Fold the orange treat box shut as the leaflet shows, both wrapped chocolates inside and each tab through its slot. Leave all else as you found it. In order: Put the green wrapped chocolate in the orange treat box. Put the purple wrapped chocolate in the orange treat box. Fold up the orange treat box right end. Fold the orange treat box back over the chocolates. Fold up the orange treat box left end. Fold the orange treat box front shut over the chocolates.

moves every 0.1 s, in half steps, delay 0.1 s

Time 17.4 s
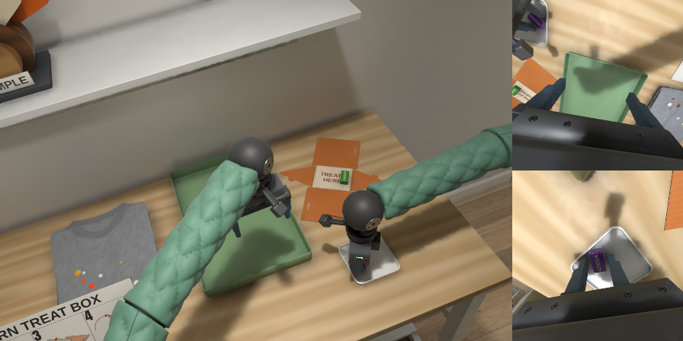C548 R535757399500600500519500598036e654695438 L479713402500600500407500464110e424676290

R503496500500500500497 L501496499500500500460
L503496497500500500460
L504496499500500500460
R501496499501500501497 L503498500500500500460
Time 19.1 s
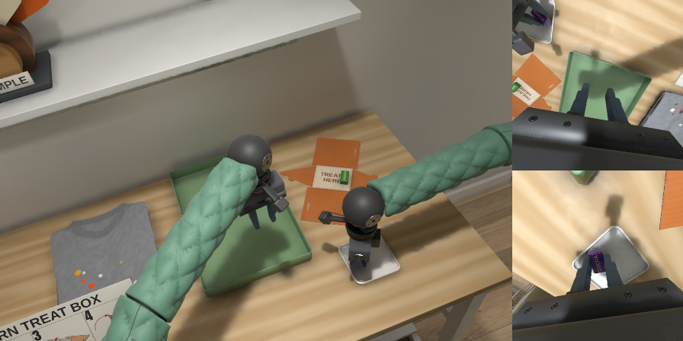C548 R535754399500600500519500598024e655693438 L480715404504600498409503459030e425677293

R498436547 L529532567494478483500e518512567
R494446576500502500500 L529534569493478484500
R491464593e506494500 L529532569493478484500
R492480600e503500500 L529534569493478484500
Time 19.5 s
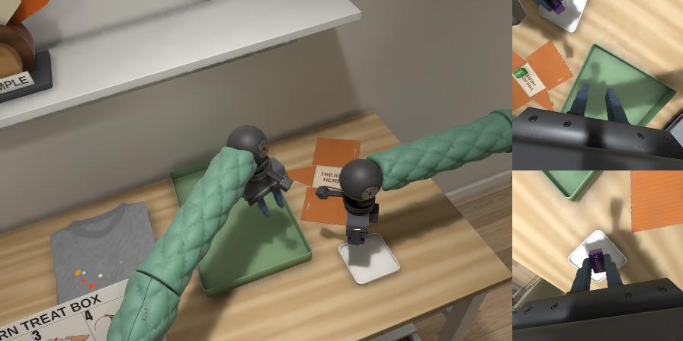C548 R534740410500600500519500598024e657687437 L486723420518598495420512442030e428679306

R491488605501502501500e499510501 L529534572492476486500
R491492602e490514501 L529532569492478486500
R492496603e486510500 L531532568490478484500
R491500605 L529534569489478486500
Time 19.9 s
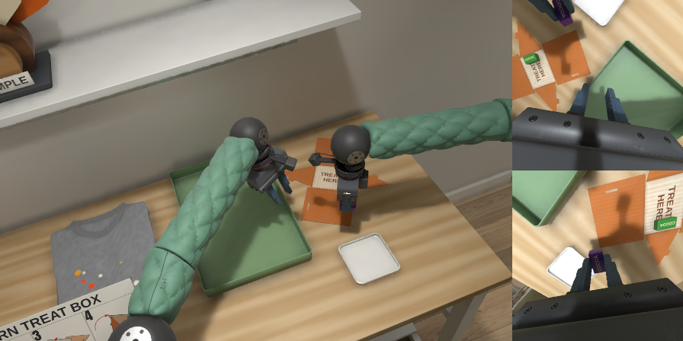C548 R531737433500600499520501598024e658687437 L492731436531595492433516428030e434683320

R490502606501502501500 L529532572489478486500
R491508605 L531532571489478486500
R491518602e462520498 L531534571486480486500e551534579
R491526596503502500500e456522498 L531534571486480486500e556534582
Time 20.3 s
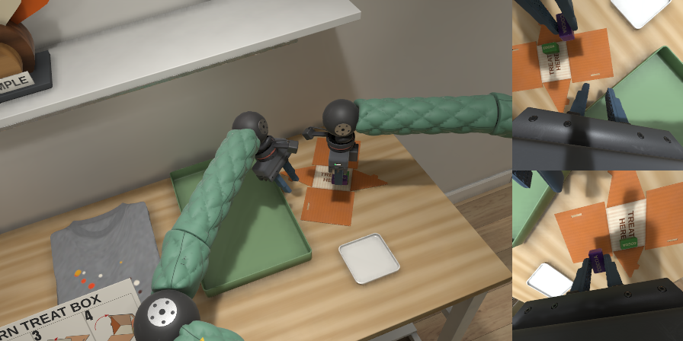C548 R529738456500600499521501598024e655689437 L498739452543590490447515416030e441690335

R494544576e458532500 L531532571486480486500
R497562551e469544500 L528532568486480486500
R498562524e477546500 L527528561484480487500
R501552507e483540500 L524522552484482487500
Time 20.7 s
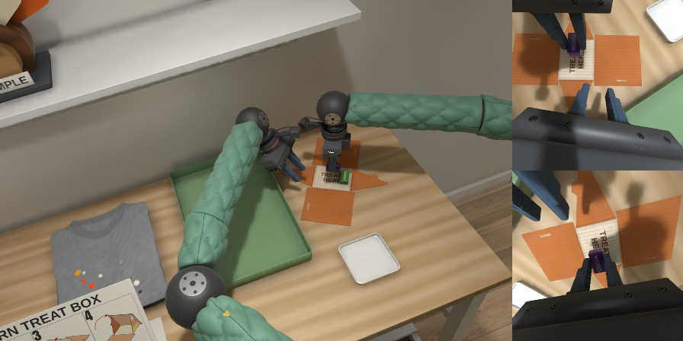C548 R527748473500600500522500598024e649693437 L504747468554583487462510408030e452696349

R501536499500502500500e484528499 L521516541484482487500
R503524497e484524499 L515510530483482489500
R500510497 L510504516
L506500503499496499500
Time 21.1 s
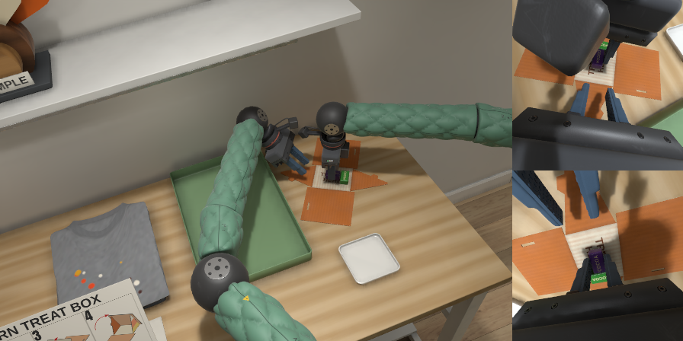C548 R527758474500600500523500597024e649698438 L508751478564575484476500403030e461702359

hold
hold
hold
hold
hold
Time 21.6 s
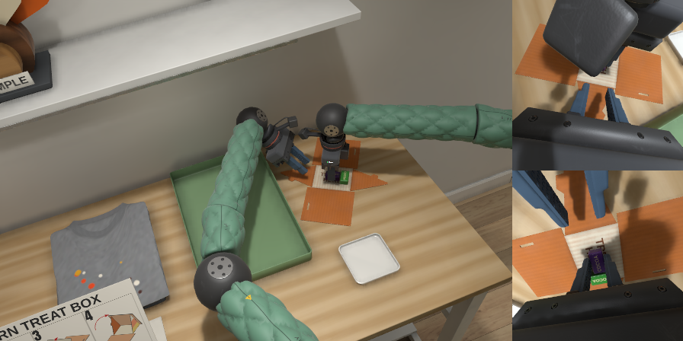C548 R527758474500600500523500597024e649698438 L508752478565574485477500403030e461702359

L504494499
hold
L504494499
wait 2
R501496499501500501506
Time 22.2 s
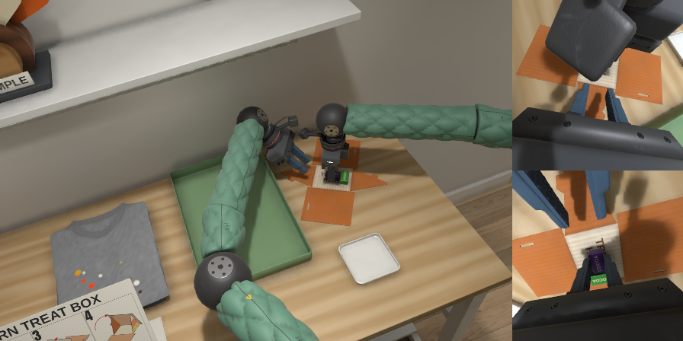C548 R527758474500600500523500597024e649698438 L509751478565574485477500403030e461702359

hold
hold
hold
R503494497
R504490499
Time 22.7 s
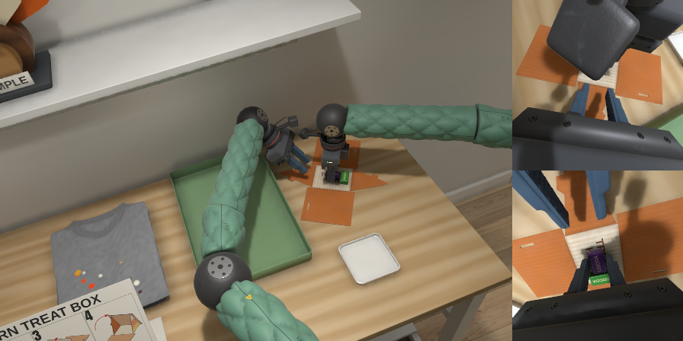C548 R527758474500600500523500597030e649698438 L509751478565574485477500403030e461702359

R506476497
R511462494
R534460486
R562468478 L503496497
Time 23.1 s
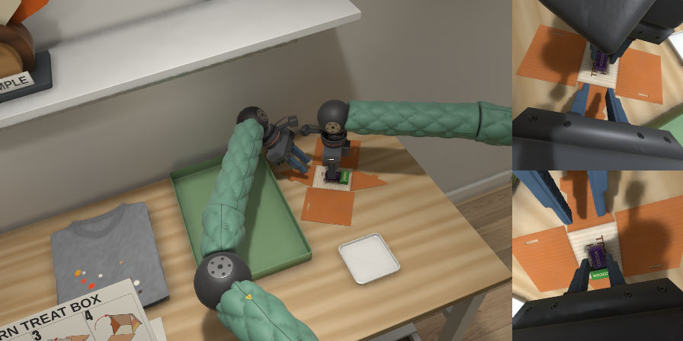C548 R528754474499600500523500597030e650696438 L509751478565574485477500403030e461702359

R584480471e572498505
R593492466
R601502462
R596510464 L506496497
